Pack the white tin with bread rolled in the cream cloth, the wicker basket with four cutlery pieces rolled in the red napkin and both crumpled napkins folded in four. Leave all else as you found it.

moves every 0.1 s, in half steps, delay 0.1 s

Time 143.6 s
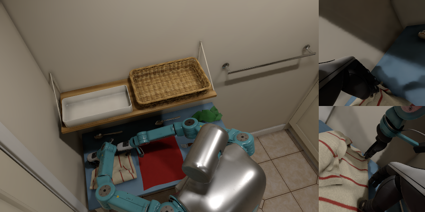C552 R429843421476597500403476501047t515517625i521578626m504579625e535786431 L392840406497600500600503503000t514460624i522452625m503453625e432776336

hold
Rt499495500
Rt499494500
hold
R500500500499500498500
R502500499499500494500
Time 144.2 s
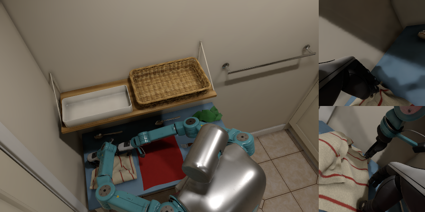C552 R430843421477597500403477501048t515515624i521578626m504579625e535786431 L392840406497600500600503503000t514460624i522452625m503453625e432776336

R502500499500498491500t499495500
R502500499501498488500t499497500
R502498499501498488500
R502498499501498488500t500502500
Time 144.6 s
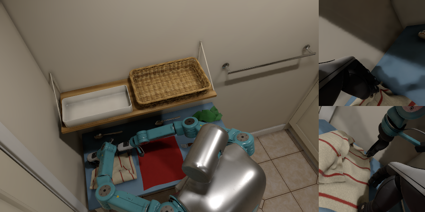C552 R431843421484599500401484500053t514511625i521578626m504579625e533784430 L392840406496600500600504503000t514460624i522452625m503453625e432776336

R502500499500498487500t501504500
R502502499500498487500
R501502497501498488500
R501504497502498490500
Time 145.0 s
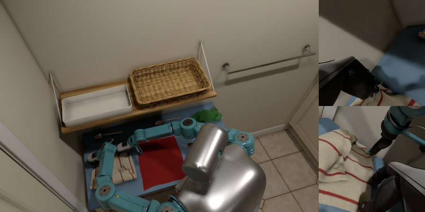C552 R432843420493600500400493498049t515514625i521578626m504579625e530782427 L392840406496600500600504503000t514460624i522452625m503453625e432776336

R501504497500498491500
R502506499501500493500
R502504499500500496500
R500502500
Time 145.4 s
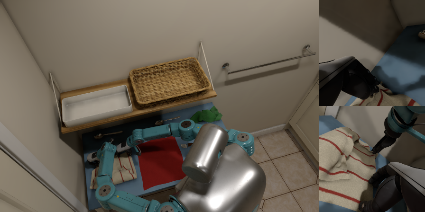C552 R432844420498600500400498498049t515515625i521578626m504579625e528782424 L392840406496600500600504503000t514460624i522452625m503453625e432776336

hold
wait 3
R500502500
R500506500
R500510500
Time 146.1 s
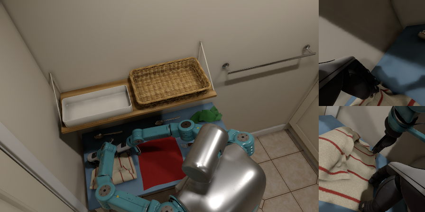C552 R432845420498600500400498498049t515515625i521578626m504579625e527782423 L392840406496600500600504503000t514460624i522452625m503453625e432776336

R500510500
R500512500t500501500
R500510500
hold
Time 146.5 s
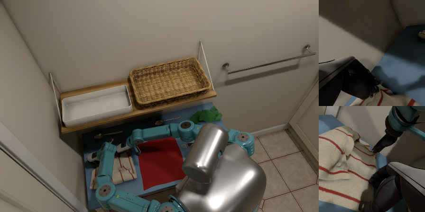C552 R432845420499600500400499498049t515514624i521578626m504579625e527782422 L392840406496600500600504503000t514460624i522452625m503453625e432776336

Rt501502500
R501508502
hold
Rt501502500
hold
R500510500
Rt501503500
R500510500500500500500
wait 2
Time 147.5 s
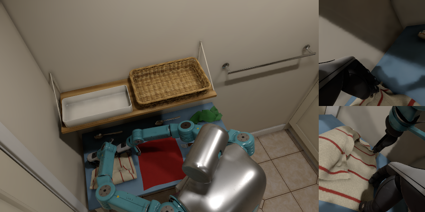C552 R432845420499600500400499498049t515514624i521578626m504579625e527782422 L392840406496600500600504503000t514460624i522452625m503453625e432776336

hold
R501510502500500500500
hold
R500510500
Rt501504500
R500510500499500498500
Ri500497499m500498500
Rt500505500i500496500
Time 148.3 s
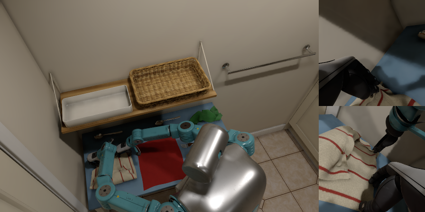C552 R432845420500600499400500497047t515516624i521578625m504578625e526781421 L392840406496600500600504503000t514460624i522452625m503453625e432776336

Rt501519497i499487498m500494499
Rt503533491i499480495m500489497
Rt503532490i499479494m500488497
R501506502t501516495i500487497m500491499
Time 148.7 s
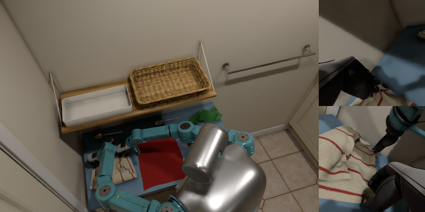C552 R432846420500600499400500497011t517540619i520561622m504570623e526782421 L392840406497600500600503503000t514460624i522452625m503453625e432776336

R501506502t498476507i501515504m500505503
Rt497469507i501518504m500509504
R500500500t498475505i501517504m500510504 L500502500
Ri500512502m500508503
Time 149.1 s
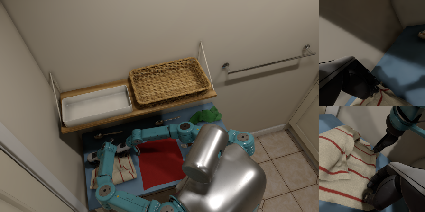C552 R432845420500600499400500497029t515526624i521570625m504571625e526781421 L392840406496600500600504503000t514460624i522452625m503453625e432776336

Rt500493501
hold
Rt500498500i500501500
Rt500504500i500494500m500499500
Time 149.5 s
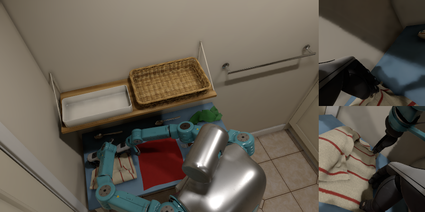C552 R432845420500600500400500497044t515517625i521579626m504573626e526781421 L393840406496600500600504503000t514460624i522452625m503453625e432776336

R500508500t501511499i500493499m500497499
Rt502522496i500487497m500493498
Rt503529492i499483495m500490497
R500508500t502522493m500491497
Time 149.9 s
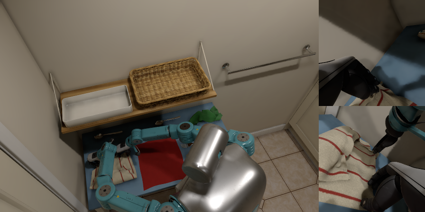C552 R431845420500600499400500497021t516532623i521567624m504568624e525781420 L393840406496600500600504503000t514460624i522452625m503453625e432776336

Rt499487503i500505502m500503502
R500504500t498480506i501509504m500505503
R498506501t498482505i501509504
R498510501t499496501i501504501
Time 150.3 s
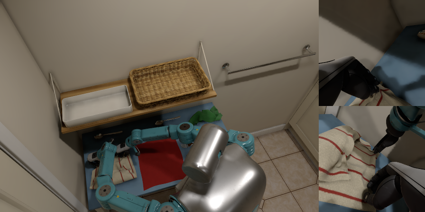C552 R431845420500600499400500497021t516530623i521565625m504567624e525781419 L393840406496600500600504503000t514460624i522452625m503453625e432776336

Rt500504500i500499500m500499500
R501510502t500509498i500497499m500497499
Rt501514497i500494498m500496499
R498508501t502518494i500490497m500494498 L498500501
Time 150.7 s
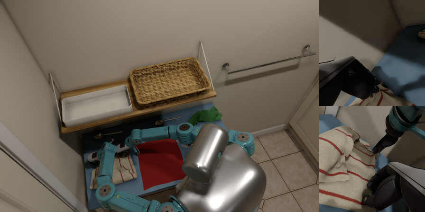C552 R431845420500600499400500497015t516534623i521563624m504565624e525781418 L393840406496600500600504503000t514460624i522452625m503453625e432776336

Rt502516494i500490497m500494499
R500506500t501515494i499490497m500494499
R500506500t501511495
R498508501t501509497i499492498
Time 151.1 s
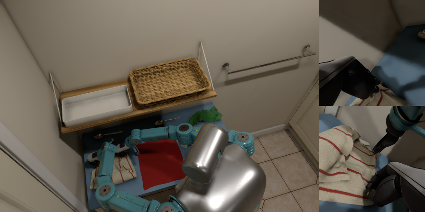C552 R430846420500600499400500497000t516545620i521558623m504558622e524781417 L393840406496600500600504503000t514460624i522452625m503453625e432776336

Rt501506499i500494499m500499501
Rt501504499i500495499
Rt501501500i500497500
R500510500
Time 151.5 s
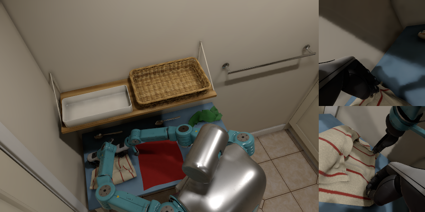C552 R430846420500600499400500497000t515546620i521555623m504557623e523781416 L392840406496600500600504503000t514460624i522452625m503453625e432776336

Ri500498500
R500508500t501506498i500495499m500498500
Rt502508497i500495498
R500508500t502515494i499491496m500496499
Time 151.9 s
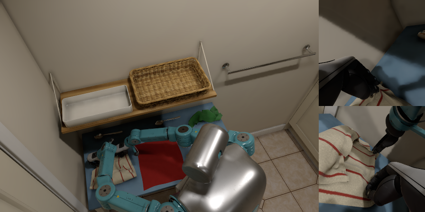C552 R429846420500600499400500497000t515545621i521553623m504556623e523781415 L392840406496600500600504503000t514460624i522452625m503453625e432776336

R500508500t503517492i499489495m500495498
Rt504524487i499484492m500492496
R498508501t505526485i499483491m501491496
hold
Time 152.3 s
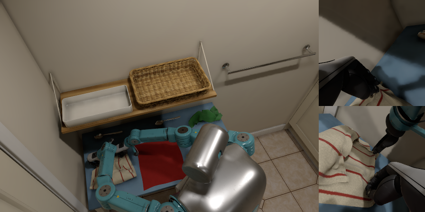C552 R429846420500600499400500497000t515547620i523552623m504556623e522780413 L392840406496600500600504503000t514460624i522452625m503453625e432776336

R499506498t505525486i496484492
hold
R499508498
Rt504525486m500490496
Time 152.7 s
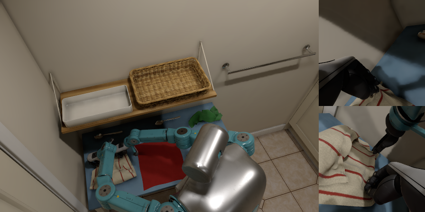C552 R429846420500600499400500497000t516548620i525551623m505556623e521779410 L393840406496600500600504503000t514460624i522452625m503453625e432776336

hold
Ri495484492
Rm501490496
Rt505525485
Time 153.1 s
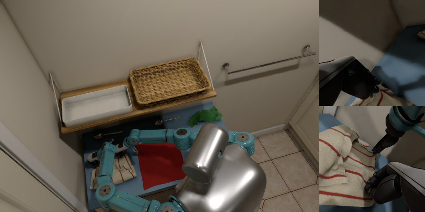C552 R428845420500600500400500497000t515549620i522552623m504556624e520779409 L393840406496600500600504503000t514460624i522452625m503453625e432776336

R503508501t505525485i497482491
Rm500489495
hold
hold
